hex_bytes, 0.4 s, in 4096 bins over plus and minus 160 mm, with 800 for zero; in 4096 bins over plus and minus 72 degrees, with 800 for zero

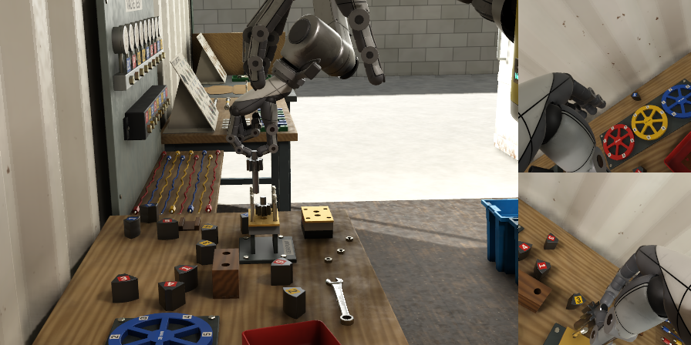R -15 291 1247, 0 100 0, -100 0 1, 0, tips 18 39 121, 19 61 123, 7 48 68, -11 47 60. L 59 83 730, 0 100 0, 100 0 2, 104, tips 9 10 133, 25 -112 135, 6 -113 135, -11 -113 131. Base. Camera 1349, 0 25 97, 100 2 0

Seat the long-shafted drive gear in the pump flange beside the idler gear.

68A780A027F07FA816FFF8008008008008008008008008008008008008088037FD800800800000800800800800800800800800800800800800800800800
